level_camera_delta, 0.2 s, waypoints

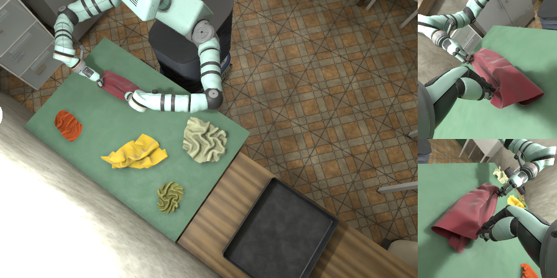R -529 1197 583, 0 100 0, 82 0 -57, 0, tips 11 36 105, 18 43 106, 1 42 104. L -355 1197 480, 0 100 0, 82 0 -57, 0, tips 10 -41 104, 19 -43 106, 3 -38 105. Base. Camera 1245, -1 97 25, 100 1 0

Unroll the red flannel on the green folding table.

R510470515500501500500t507534479i497476487m503491496 L510475510500500500500t507469481i495526485m502511493 B500500500
